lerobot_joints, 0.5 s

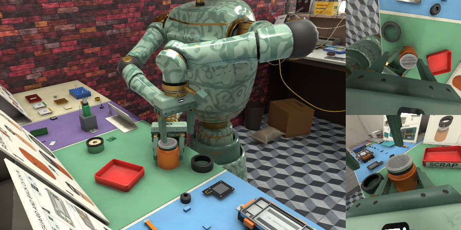R joints 79 -14 -109 74 -1 -50 -68, 498 287 31, 62 73 -27, 76 -65 -1, 63. L joints 122 60 -114 110 127 -97 160, 480 310 104, -1 1 -100, 99 -12 -1, 76. Torso joints 249. Base. Camera 902 844 478, -55 -72 -42, -78 62 -3
{"right_j1.pos": 79.2, "right_j2.pos": -14.1, "right_j3.pos": -108.6, "right_j4.pos": 74.1, "right_j5.pos": -0.6, "right_j6.pos": -50.0, "right_j7.pos": -67.8, "right_grip.pos": 57, "left_j1.pos": 121.8, "left_j2.pos": 59.8, "left_j3.pos": -114.0, "left_j4.pos": 109.7, "left_j5.pos": 126.8, "left_j6.pos": -97.2, "left_j7.pos": 159.7, "left_grip.pos": 69, "t1.pos": 249.0, "forward.pos": 0.0, "left.pos": 0.0, "turn_left.pos": 0.0}

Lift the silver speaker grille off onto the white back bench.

{"right_j1.pos": 79.2, "right_j2.pos": -14.1, "right_j3.pos": -108.6, "right_j4.pos": 74.0, "right_j5.pos": -0.7, "right_j6.pos": -49.8, "right_j7.pos": -67.7, "right_grip.pos": 49, "left_j1.pos": 117.9, "left_j2.pos": 54.7, "left_j3.pos": -113.4, "left_j4.pos": 106.0, "left_j5.pos": 124.1, "left_j6.pos": -93.2, "left_j7.pos": 159.6, "left_grip.pos": 69, "t1.pos": 249.0, "forward.pos": 0.0, "left.pos": 0.0, "turn_left.pos": 0.0}
